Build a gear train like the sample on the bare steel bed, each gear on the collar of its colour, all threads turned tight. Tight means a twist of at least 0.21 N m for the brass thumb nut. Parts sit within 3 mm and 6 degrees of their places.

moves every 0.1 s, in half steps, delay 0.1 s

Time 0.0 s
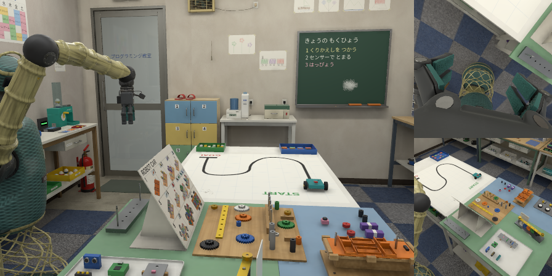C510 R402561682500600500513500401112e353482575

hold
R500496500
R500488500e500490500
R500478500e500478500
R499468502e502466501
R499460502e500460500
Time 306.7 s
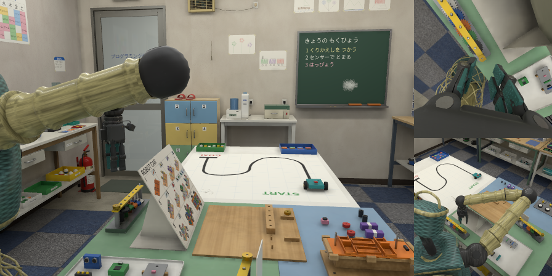C510 R420577557500600501553500415038e477501452

R590418516498490499500e489488469
R607440520500486500500e493500474
R620462522500484500500e498506482
R625482521498482499500e504516491
R628496520498482499500e506520502
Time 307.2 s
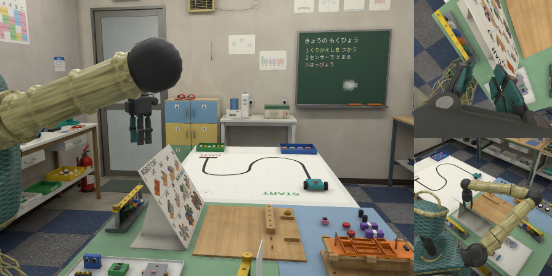C510 R444557561499600501562501422041e474498444

R630510521499480497500e508520506
R630520521499478497500e510520514
R625528521499478497500e511520517
R625534521501478498500e512524522
R623540521501478498500e513524528
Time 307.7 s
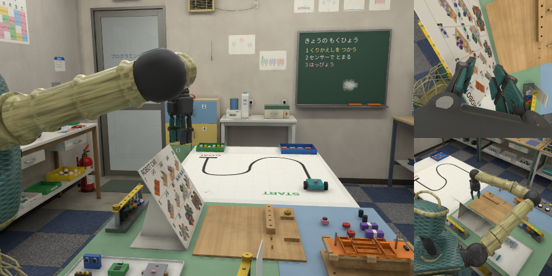C510 R482561567499600500577501436041e477505448

R623544521501478496500e513520535
R621548520501478496500e512518537
R619552519499478497500e513524542
R617556520499480497500e514530548
R617560520502482497500e513528552
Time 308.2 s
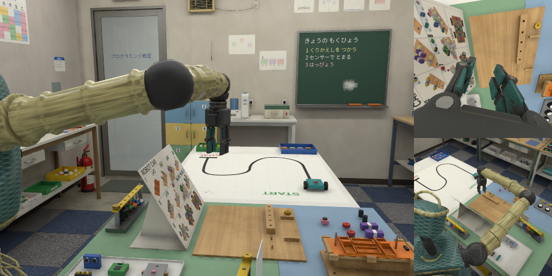C510 R512571572499600500588501452041e480510456

R614564520502484497500e513532557
R612566519501484496500e511534563
R610570518501486496500e511538570
R608572519499490497500e507542577
R603576518499494497500e503550582
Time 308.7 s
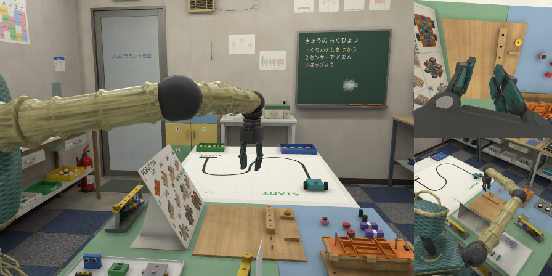C510 R543588577499600500594501465041e483519473

R599580518501496496500e502556588
R587580514e498560585
R573576513
R554574509
R536568507
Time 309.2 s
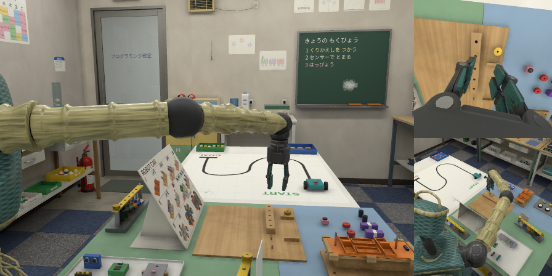C510 R569611581498600500595502468041e482537501

R518560505
R506550502
R500538500
R500522500
R499510502
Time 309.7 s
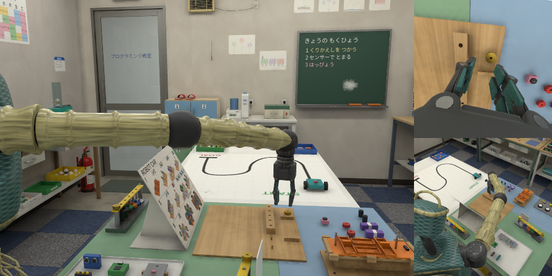C510 R573624581499600500595501468041e481543507

hold
hold
hold
hold
hold
B507500500
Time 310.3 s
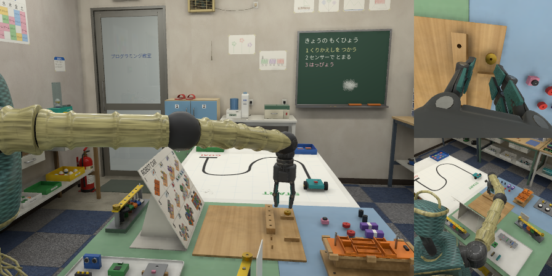C510 R573625582500600500595500468041e481544507

B517500500
B521500498
R502506501 B515500497
hold
hold
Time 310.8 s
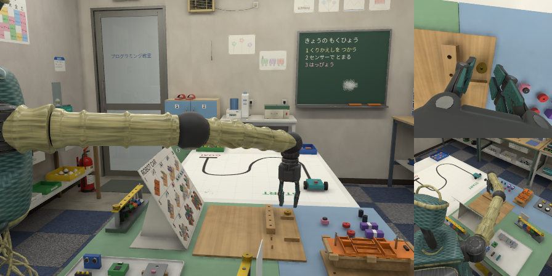C510 R579626586500600500595500468041e486544511

hold
hold
hold
hold
hold
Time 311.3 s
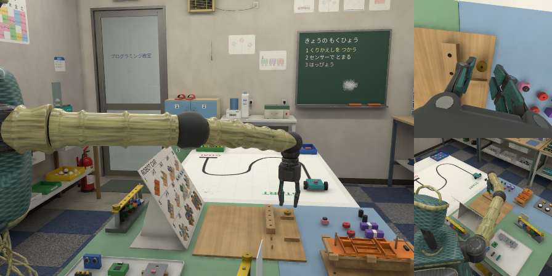C510 R578625586500600500595500468041e486544512

hold
hold
R500500500
hold
Re498482506
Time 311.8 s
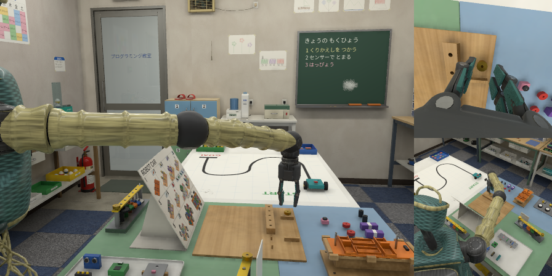C510 R578625586500600500595500468041e486544512

Re498472513
Re497470512
Re498476513
hold
hold
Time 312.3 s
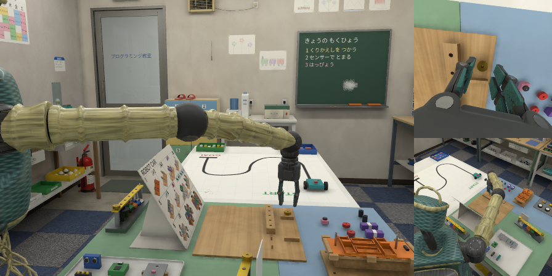C510 R578625586500600500595500468041e486537515

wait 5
R500498500
hold
hold
R497496501500498500500
R497480501500484500500
R498466499500472500500
